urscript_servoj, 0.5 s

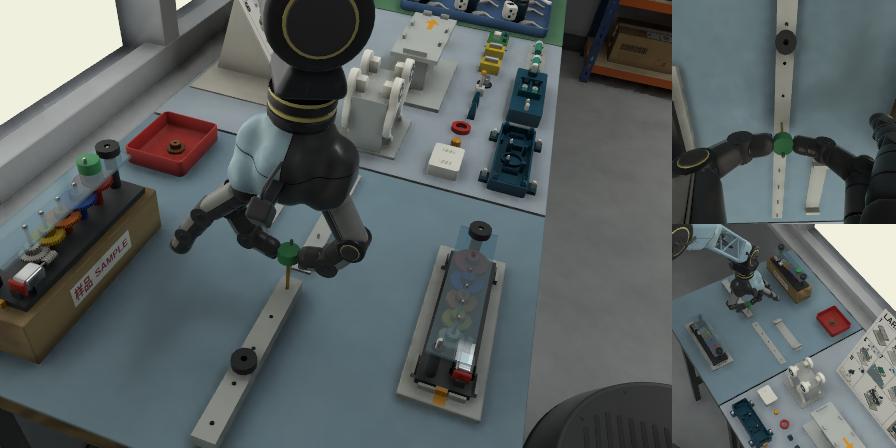R joints -7 42 11 101 -13 36 29, 726 171 64, 5 0 -100, 100 -6 5, 18, tips 0 -23 157, 30 109 168, 0 19 160, -30 109 170. Torso joints 472. Camera 595 589 502, 15 -74 -66, -96 -26 8
servoj([-0.1198, 0.7255, 0.1840, 1.7707, -0.2315, 0.6212, 0.5058])
rq_move(224)
set_thumb([0.000, -0.023, 0.157])
set_index([0.030, 0.109, 0.168])
set_middle([0.000, 0.019, 0.160])
set_ring([-0.030, 0.109, 0.170])
set_torso([0.472])

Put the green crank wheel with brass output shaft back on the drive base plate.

servoj([-0.0957, 0.6047, 0.2034, 1.8339, -0.2046, 0.6782, 0.4826])
rq_move(249)
set_thumb([0.000, -0.016, 0.154])
set_index([0.030, 0.094, 0.176])
set_middle([0.000, 0.007, 0.154])
set_ring([-0.030, 0.104, 0.172])
